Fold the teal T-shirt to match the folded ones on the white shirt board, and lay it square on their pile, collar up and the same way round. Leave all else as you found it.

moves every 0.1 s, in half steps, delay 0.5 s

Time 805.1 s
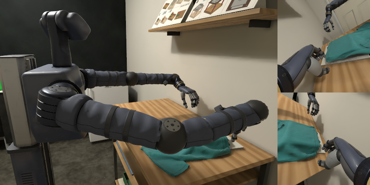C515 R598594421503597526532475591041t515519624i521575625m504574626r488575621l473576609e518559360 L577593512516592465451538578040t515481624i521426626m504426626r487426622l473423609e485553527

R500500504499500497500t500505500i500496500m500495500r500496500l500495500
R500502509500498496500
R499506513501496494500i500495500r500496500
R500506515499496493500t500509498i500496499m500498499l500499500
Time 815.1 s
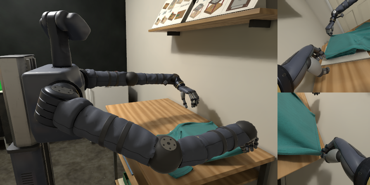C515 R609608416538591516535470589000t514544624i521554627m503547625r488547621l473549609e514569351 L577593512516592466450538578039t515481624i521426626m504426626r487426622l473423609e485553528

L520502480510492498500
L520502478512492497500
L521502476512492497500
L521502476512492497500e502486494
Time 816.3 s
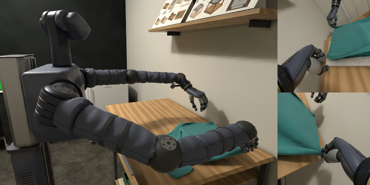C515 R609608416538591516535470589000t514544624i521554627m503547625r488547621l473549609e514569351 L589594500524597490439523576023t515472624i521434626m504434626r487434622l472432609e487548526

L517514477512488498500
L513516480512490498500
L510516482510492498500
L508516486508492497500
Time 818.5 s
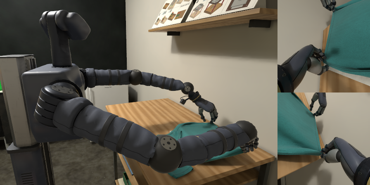C515 R609608416538591516535470589000t514544624i521554627m503547625r488547621l473549609e514569351 L597608488526595518426507567023t515472624i521434626m504434626r487434622l472432609e493547514

L501500498t500496500i500506500m500506500r500506500l500505500
L503500497
L503500497t500496500i500507500m500506500r500506500l500505500
L503500497t500496500i500507500m500506500r500506500l500505500
L503500497t500496500i500507500m500506500r500506500l500505500
L503500497t500496500i500508499m500506499r500506499l500505500
Lt500495500i500508499m500506500r500506499l500505500
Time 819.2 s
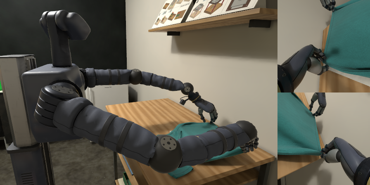C515 R609608416538591516535470589000t514544624i521554627m503547625r488547621l473549609e514569351 L597608488526595518426507567018t515470624i521437626m504437626r487437622l472434609e493547513

L503500497t500495500i500507499m500506500r500506500l500505500
Lt499495500i500506499m500505500r500505500l500505500
Lt500493499m500504499r500504500l501506500
Lt500490497i500507498l501505500
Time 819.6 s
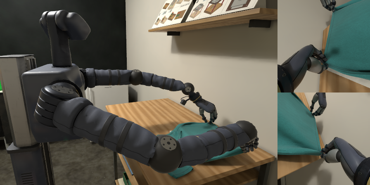C515 R609608416538591516535470589000t514544624i521554627m503547625r488547621l473549609e514569351 L598608487526595518426507567006t515466624i521444626m504445626r487444622l472441609e493548511

Lt503475490i498515494m501506497
Lt505462480i497523489m501509495
Lt506458476i497525487m501509494
Lm501508495
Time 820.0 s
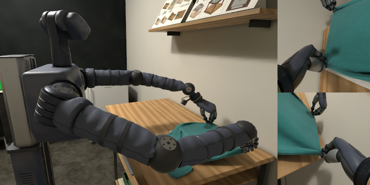C515 R609608416538591516535470589000t514544624i521554627m503547625r488547621l473549609e514569351 L599608487526595518426507567000t515463625i521449626m504452625r487452622l472448609e494548511

L499498502
L499494502t507463478
R501498503 L499490502
L499486502t506473483
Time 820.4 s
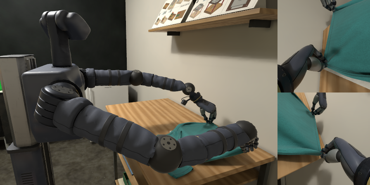C515 R609608416538591516535470589000t514544624i521554627m503547625r488547621l473549609e514569351 L599608487526595518426507567000t514462625i520449626m504456624r487453622l473451609e494548511

R498498504 L499484502
L499484502
R499498502 L499486502
L499486502
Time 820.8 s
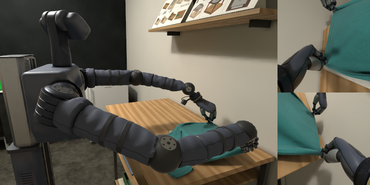C515 R609608416538591516535470589000t514544624i521554627m503547625r488547621l473549609e514569351 L599607487526595518426507567000t514449620i522452625m503454624r487453622l473451609e494547511

R501498503 L499490502
Lt502500501i498503499m501499500r500496500l500496500
Lt501504501i499501500m501498500
Lt500507501i500499500m501497500
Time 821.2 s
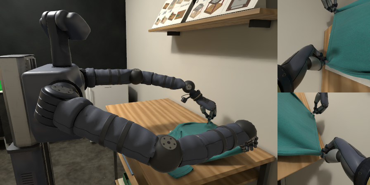C515 R609608417538591516535470589000t514544624i521554627m503547625r488547621l473549609e514569352 L598604487526595518426507567000t514449620i522452625m503454624r487453622l473451609e493546512

Li501501500m500498500r500499500
hold
Lt499506501i501499500m499497501r500499500
Lt498512502i501494502m499491502r500494501l499494500
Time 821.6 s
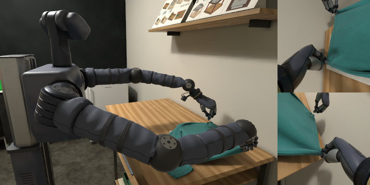C515 R609607417538591516535470589000t514544624i521554627m503547625r488547621l473549609e514569352 L598602488526595518426507567000t514450621i522450626m503453625r487451621l473449609e493545512

R499500502 Lt498520502i501486503m499488502r500489500l500492500
Lt498523502i502485502m499485502r501491500l500490500
Lt500515501i501486501m501487501r500489500l500489500
Lt501506501i500491499m501491500l500492500
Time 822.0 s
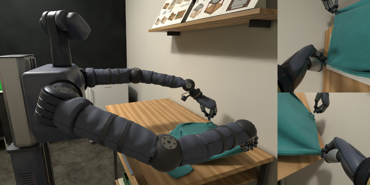C515 R609607417538591516535470589000t514544624i521554627m503547625r488547621l473549609e514569352 L598602488526595518426507567000t514452620i523450626m503453624r487449621l473447609e493545512

Li499494499l500495500
Li498496498l500498500
Lt501499501i498498499
Li499499499
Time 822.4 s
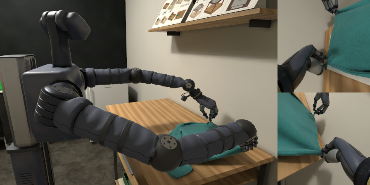C515 R609607417538591516535470589000t514544624i521554627m503547625r488547621l473549609e514569352 L598602488526595518426507567020t512473622i524439628m503437626r488438622l472436609e493545512

L497500501t501499501i499500499
R499500502
L497500501t501499501i499501499m501501500
R498502504 L497502501
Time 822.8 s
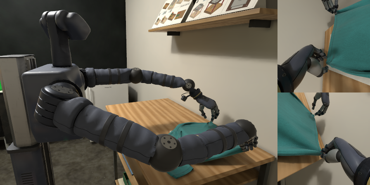C515 R609607417538591516535470589000t514544624i521554627m503547625r488547621l473549609e514569352 L598602488526595518426507567027t513475623i522432627m503433626r487433622l472431609e493545512

L496504500
R498500504 L496504498
R500500504 L498504499
R500500504 L498506499
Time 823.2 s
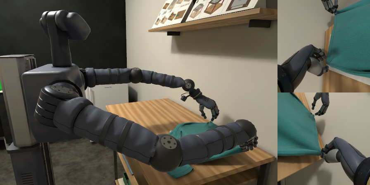C515 R609607418538591516535470589000t514544624i521554627m503547625r488547621l473549609e514569352 L598602488526595518426507567026t514474624i522432626m503433626r487433622l472431609e493545513

L498510499
R498500504 L499512502
R498500504 L499512502
R498500504 L498512499
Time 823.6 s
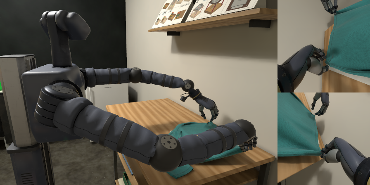C515 R609608418538591516535470589000t514544624i521554627m503547625r488547621l473549609e514569352 L598603488526595518426507567024t515473625i521434625m504433626r487433622l472431609e493545514

L499512497
R499500502 L500512500
R501500503 L500510500
hold
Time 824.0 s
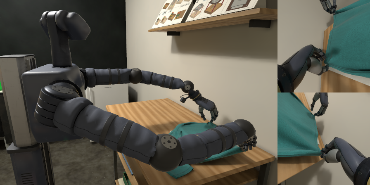C515 R608608419538591516535470589000t514544624i521554627m503547625r488547621l473549609e514569353 L597605488526595519426507567024t515473625i521434625m504433626r487433622l472431609e493546514

hold
hold
L500504500
L500506500
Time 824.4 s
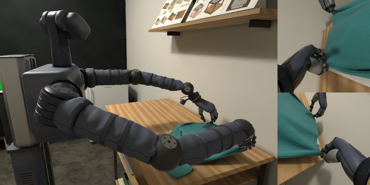C515 R608608419538591516535470589000t514544624i521554627m503547625r488547621l473549609e514569353 L597608488526595519426507567024t515473625i521433625m504433626r487433622l472431609e493548513

hold
R500500500 L500506500i500499501
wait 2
L500504500t501494500i500504500m500506500r500506500l500505500
Li500506500
L503504499m500506500r500506500l500506500
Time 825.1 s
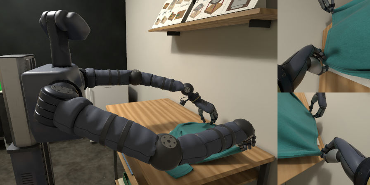C515 R608608420538591516535470589000t514544624i521554627m503547625r488547621l473549609e514569353 L597608487527595518426508567024t515473625i521434626m504433626r487433622l472431609e493548513

Lt500499499i500507499m500506499r500506499l500506500
Li500508499m500506499r500506500l500506500
L500504500m500506499r500506500l500506500
L500504500i500506500m500505500r500505500l501506500
L500504500t500501500i501501499m500504500r500506500l501506500
Lm500504500r500506500l500506500
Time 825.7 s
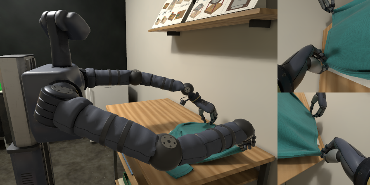C515 R608608420538591516535470589000t514544624i521554627m503547625r488547621l473549609e514569353 L598608487526595518426508567017t515470625i521437626m504440626r487439622l472437609e493548513

Lm500505500r500506500l500506500
hold
Lt501493499i500502499m500501499r500500499l501500500
Lt502478493i499510496m500504497
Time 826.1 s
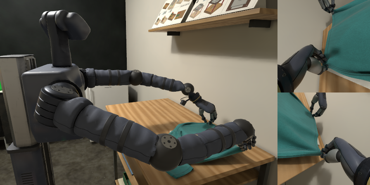C515 R608608419538591516535470589000t514544624i521554627m503547625r488547621l473549609e514569353 L598608487527595518426508567009t515469624i520443626m504447625r487446622l472444610e493548512

Lt504465485i499518493m500507495r500499500
Lt504467483i499519492m501509495
Lt504473485r500501500l500501500
Lt504478488i498518492m501508497r500502500l500502500
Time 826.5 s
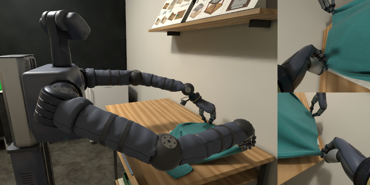C515 R608608420538591516535470589000t514544624i521554627m503547625r488547621l473549609e514569353 L598608487526595518426508567008t515470624i521442625m504452625r487453622l472451610e493548512

Lt503478487m499508496
L502498501t503477487i500520491m498509496
L500496500499500502500t503477487m499509496
L500492500t504479488i495519491m501507497
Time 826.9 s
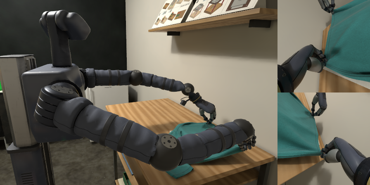C515 R608608420538591516535470589000t514544624i521554627m503547625r488547621l473549609e514569353 L598608487526595518426507567000t516452619i519446624m506454623r487451622l473449610e493548512

L500486500
L498482499t504478487i497521490
L498482499
L500488500i497521490
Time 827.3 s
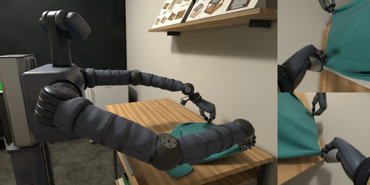C515 R608608420538591516535470589000t514544624i521554627m503547625r488547621l473549609e514569353 L598608487526595518426507567000t516449618i523448624m505457622r487453622l473451610e493548512

Li498523490
Lt504482489i498520491m500501497r500496500l500496500
Lt503489493i499516493m500499498
Lt501496497i499511496m500497500
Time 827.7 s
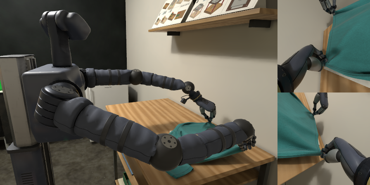C515 R608608420538591516535470589000t514544624i521554627m503547625r488547621l473549609e514569353 L598605487526595518426507567000t515449619i522447625m504458623r487453622l473451610e493546513

Lt500501499i498507498m500497501
L498500499500498500500t499507501i498502499m499493502r500496500l499496500
L495500496t498517503i500493501m498484503r500489500l498489500
L493498495499496502500t498523504i500486501m498481504r501490500l500490500
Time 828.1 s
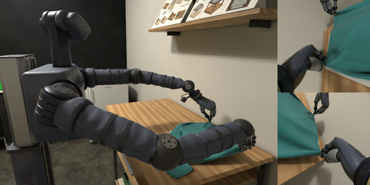C515 R609608420538591516535470589000t514544624i521554627m503547625r488547621l473549609e514569353 L598604487526595518426507567000t515449619i522447626m504457622r487452621l473449610e493546513

L494498493499494502500t498521504m499488502r500489500l501489500
L494500493499494502500t500511502i499491500m501492500r500493500l501493500
L494502493499494502500m501495500
L495500496499494502500t501500501i499499499
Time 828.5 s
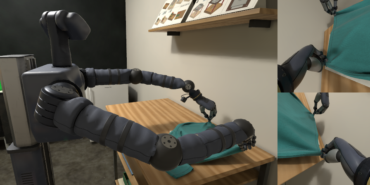C515 R609608420538591516535470589000t514544624i521554627m503547625r488547621l473549609e514569353 L598604487525595518425507566000t516452618i523447626m504454622r487447621l472445610e493546513

L497498497499494502500
L498500499500494500500i499501500
L498502499i499501500m501500500
L498506499
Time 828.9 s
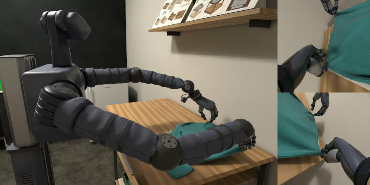C515 R608608420538591516535470589000t514544624i521554627m503547625r488547621l473549609e514569353 L596604485524595519423507563023t514474623i523433627m503437625r487435621l473433610e493544514

L500510500t501499501
L500514500
L500512500
L500510500i500500499
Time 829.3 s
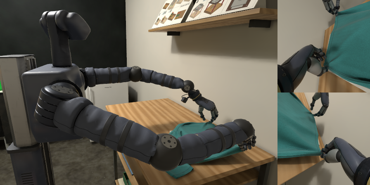C515 R608608420538591516535470589000t514544624i521554627m503547625r488547621l473549609e514569353 L596604485522596520420506560024t514473623i522433626m504434625r487434622l472432610e493542514

L500510500
hold
hold
hold
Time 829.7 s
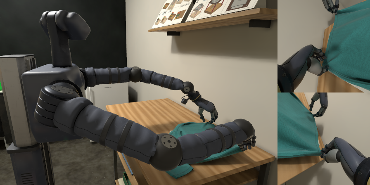C515 R609608420538591516535470589000t514544624i521554627m503547625r488547621l473549609e514569353 L596606485522596519420506560024t515473624i521434626m504434625r487434622l472432610e493544513

hold
hold
L498504499
hold
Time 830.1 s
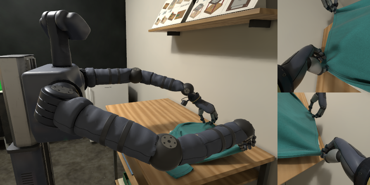C515 R608608420538591516535470589000t514544624i521554627m503547625r488547621l473549609e514569353 L596608485522596519420506560023t515472624i521434625m504434625r487434622l472432610e493545513

L500504500
hold
Lt501500500
Li500501501
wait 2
Lt502500500
hold
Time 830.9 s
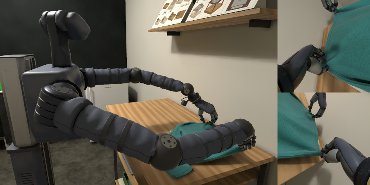C515 R608608420538591516535470589000t514544624i521554627m503547625r488547621l473549609e514569353 L596608485522596519420506560023t515472624i520435626m504434625r487434622l472432610e493545513

Li499500500
hold
Li500500499
Lt502498500i500504499m500502500r500502500l500503499
Lt501495500i500506500m500505500r500505500l500506499
Li500504500
Lt500495500i500505500m500505500r500505500l500505500
Lt500495500i500507500m500505500r500505500l500504500
Lt500495500m500505500r500505500l500504500
Lt500495500i500508499m500505500r500505500l500504500
Lt500495500i501509499m500505500r500505500l500504500
